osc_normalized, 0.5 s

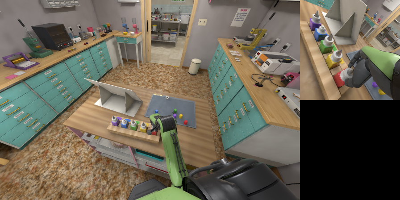R 436 -146 118, 0 0 -100, 100 4 0, 22, tips 11 21 124, 18 71 126, 7 45 69, -10 42 61. Base. Head -17 46. Camera 127 -24 710, 66 -21 -72, -30 -95 0

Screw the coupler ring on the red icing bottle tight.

[0.000, 0.000, 0.000, 0.000, 0.000, 0.000, 1.00, 0.005, 0.110, -0.001, 0.013, -0.113, -0.014, 0.000, 0.000, 0.000, 0.000, 0.000, 0.000, 0.000, 0.000, 0.000, 0.000, 0.000]
